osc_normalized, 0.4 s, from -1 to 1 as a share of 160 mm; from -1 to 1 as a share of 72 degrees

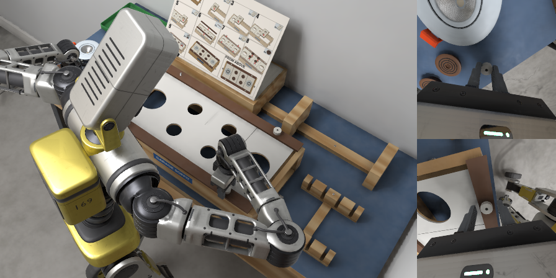R 317 -153 976, 0 0 -100, -93 -35 0, 45. L 124 479 887, 0 0 -100, -58 -82 0, 23. Base. Camera -150 -693 2208, 34 47 -81, 84 -55 3

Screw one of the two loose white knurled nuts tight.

[0.000, 0.000, 0.000, 0.000, 0.000, 0.628, 0.18, 0.202, -0.106, 0.380, 0.007, 0.001, 0.180, 0.82, 0.000, 0.000, 0.000]
